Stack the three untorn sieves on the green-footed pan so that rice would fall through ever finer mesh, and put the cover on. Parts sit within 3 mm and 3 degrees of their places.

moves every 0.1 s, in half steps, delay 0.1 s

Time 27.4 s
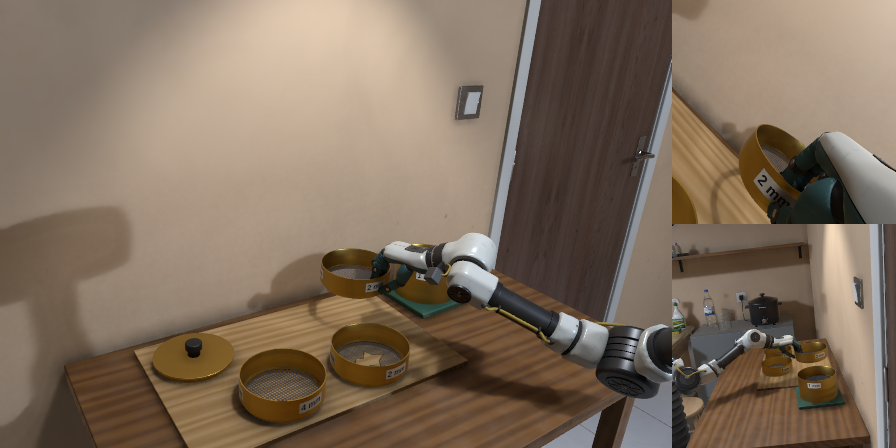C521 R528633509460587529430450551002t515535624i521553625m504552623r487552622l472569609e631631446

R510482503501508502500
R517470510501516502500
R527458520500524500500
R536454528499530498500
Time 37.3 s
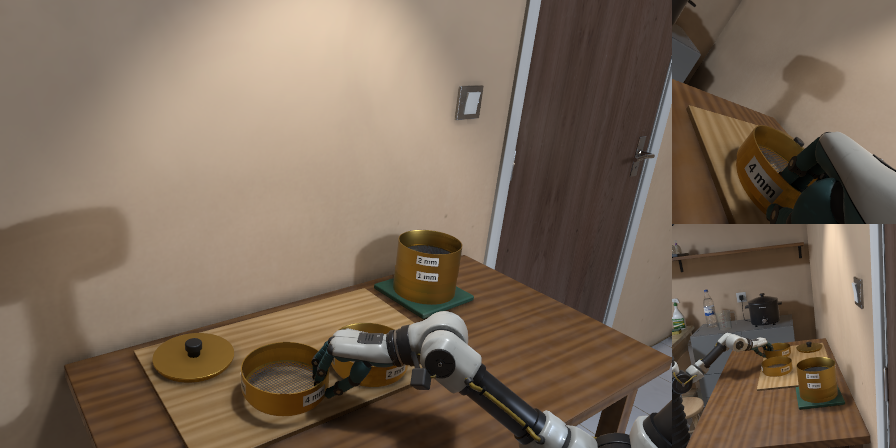C521 R502645443451587508415450517003t515533624i521553626m504550624r488550623l472565609e609648400

R502428499t501516495
R502442499l500499500
R500462497t501515495
R502480496
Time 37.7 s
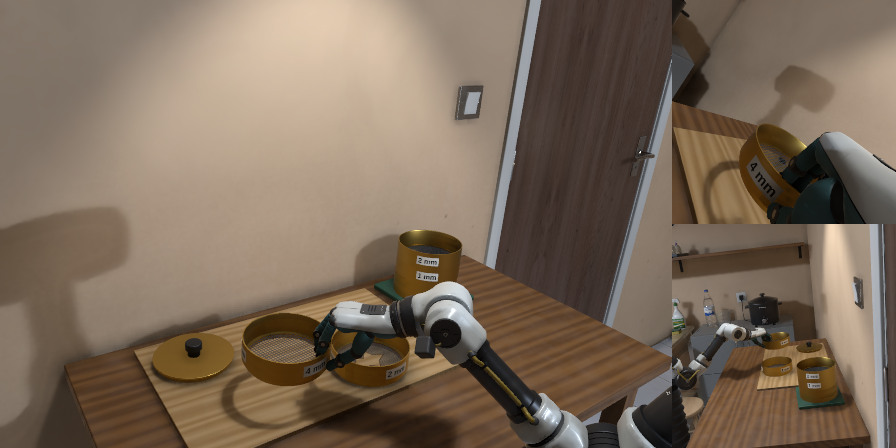C521 R502634443451587508415450517002t515535624i521552625m504550624r487550622l472564609e604646402

hold
hold
hold
R510490513501506502500
R521484532501514502500
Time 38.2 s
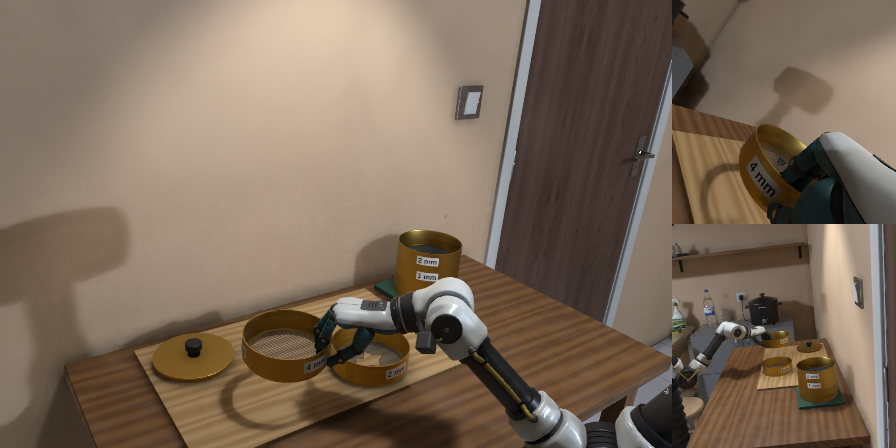C521 R502633443451587508415450517001t515535624i521552625m504550624r487550622l472564609e604646402

R536474555500524500500
R547468570498530501500
R554462582498536501500
R555462586500538500500
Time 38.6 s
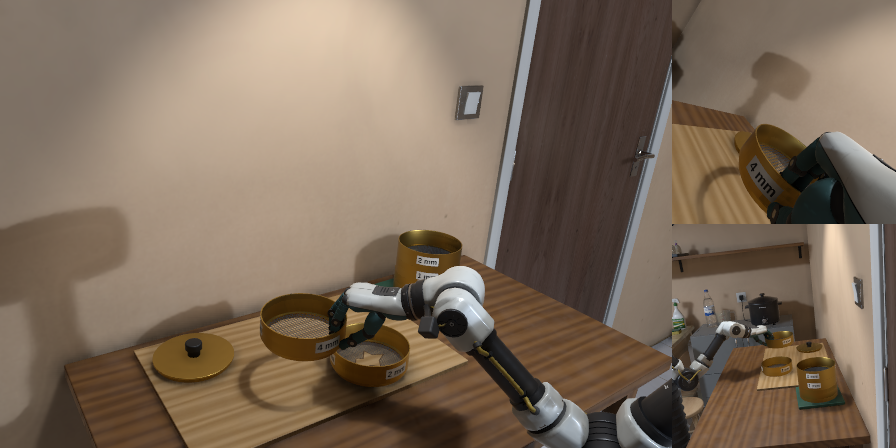C521 R510629456453587516419451533001t515535624i521552625m504550624r487550622l472564609e609646412

R555460589500538500500
R556460588500538500500
R556460588499538498500
R556462588499538498500
